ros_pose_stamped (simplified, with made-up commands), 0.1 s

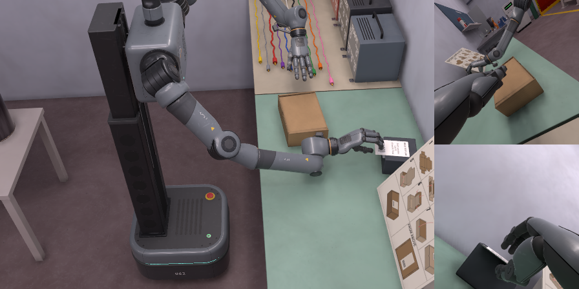R 787 -207 883, 84 1 -54, 54 1 84, 30, tips 17 24 123, 26 70 125, 6 71 124, -15 70 121. L 554 208 919, 0 -15 -99, -10 98 -15, 28, tips 58 -103 74, 33 -143 97, 6 -152 102, -22 -144 97. Base. Camera 350 -1508 2181, -6 72 -69, 100 2 -7
right_pose: {position: {x: 0.7874, y: -0.2074, z: 0.8834}, orientation: {x: 0.615, y: 0.626, z: 0.339, w: 0.340}}
right_gripper: {position: 0.0301}
right_thumb: {thumb_x: 0.0167, thumb_y: 0.0235, thumb_z: 0.1234}
right_index: {index_x: 0.0256, index_y: 0.0697, index_z: 0.1245}
right_middle: {middle_x: 0.0056, middle_y: 0.0705, middle_z: 0.1244}
right_ring: {ring_x: -0.0147, ring_y: 0.0705, ring_z: 0.1210}
left_pose: {position: {x: 0.5535, y: 0.2078, z: 0.9191}, orientation: {x: 0.049, y: -0.996, z: 0.074, w: 0.002}}
left_gripper: {position: 0.0281}
left_thumb: {thumb_x: 0.0579, thumb_y: -0.1031, thumb_z: 0.0736}
left_index: {index_x: 0.0334, index_y: -0.1431, index_z: 0.0966}
left_middle: {middle_x: 0.0056, middle_y: -0.1524, middle_z: 0.1017}
left_ring: {ring_x: -0.0219, ring_y: -0.1443, ring_z: 0.0972}
base: {forward: 0.0000, left: 0.0000, turn_left: 0.000}

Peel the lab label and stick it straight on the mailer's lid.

right_pose: {position: {x: 0.7944, y: -0.2069, z: 0.8792}, orientation: {x: 0.616, y: 0.626, z: 0.338, w: 0.339}}
right_gripper: {position: 0.0302}
right_thumb: {thumb_x: 0.0162, thumb_y: 0.0229, thumb_z: 0.1236}
right_index: {index_x: 0.0257, index_y: 0.0694, index_z: 0.1245}
right_middle: {middle_x: 0.0056, middle_y: 0.0709, middle_z: 0.1248}
right_ring: {ring_x: -0.0148, ring_y: 0.0704, ring_z: 0.1210}
left_pose: {position: {x: 0.5534, y: 0.2077, z: 0.9196}, orientation: {x: 0.049, y: -0.996, z: 0.074, w: 0.002}}
left_gripper: {position: 0.0287}
left_thumb: {thumb_x: 0.0580, thumb_y: -0.1031, thumb_z: 0.0736}
left_index: {index_x: 0.0330, index_y: -0.1423, index_z: 0.0969}
left_middle: {middle_x: 0.0056, middle_y: -0.1526, middle_z: 0.1016}
left_ring: {ring_x: -0.0216, ring_y: -0.1441, ring_z: 0.0972}
